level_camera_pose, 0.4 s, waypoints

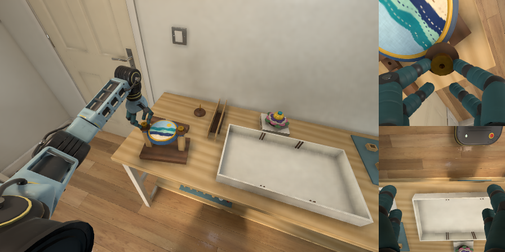R 425 311 35, 0 100 0, -94 0 34, 112, tips 19 -66 131, 19 66 131, -19 66 131, -19 -66 131. L -215 501 515, 0 100 0, -74 0 -67, 24, tips 18 20 131, 19 -20 132, -19 -18 131, -19 18 131. Base. Head 20 46. Camera 681, 0 72 70, 100 0 0
R606578259500600500406500534112t500500500i500500500m500500500r500500500 L446625379500600500426500433024t500500500i500500500m500500500r500500500 B500500500 E500500

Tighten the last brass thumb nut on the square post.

L447625379500600500420500440006t500487495i500520491m500518492r500482492
